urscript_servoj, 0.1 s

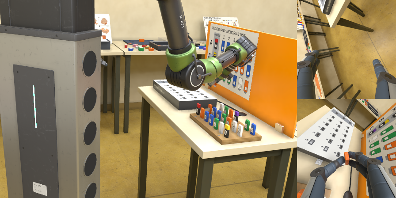R joints 25 16 89 37 -113 -9, 623 -303 896, 70 40 -59, 72 -43 55, 5, tips 0 -11 144, 12 11 146, -12 11 146. L joints 0 -8 119 0 -104 0, 510 220 865, 72 0 -69, -69 0 -72, 126, tips 0 75 145, 12 -74 147, -12 -74 147. Torso joints 623. Base. Camera -800 -544 1263, 89 34 -31, 37 -93 5
servoj([0.4328, 0.2798, 1.5571, 0.6508, -1.9642, -0.1580]) # right
rq_move(245) # right
set_thumb([0.000, -0.011, 0.144]) # right
set_index([0.012, 0.011, 0.146]) # right
set_middle([-0.012, 0.011, 0.146]) # right
servoj([0.0007, -0.1482, 2.0711, 0.0018, -1.8136, -0.0005]) # left
rq_move(0) # left
set_thumb([0.000, 0.075, 0.145]) # left
set_index([0.012, -0.074, 0.147]) # left
set_middle([-0.012, -0.074, 0.147]) # left
set_torso([0.623])
set_base([0.000, 0.000, 0.0000])

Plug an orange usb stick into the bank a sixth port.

servoj([0.4214, 0.2942, 1.4721, 0.8675, -1.8820, 0.1761]) # right
rq_move(255) # right
set_thumb([0.000, -0.004, 0.142]) # right
set_index([0.012, 0.006, 0.144]) # right
set_middle([-0.012, 0.006, 0.144]) # right
set_base([0.000, 0.000, 0.0004])
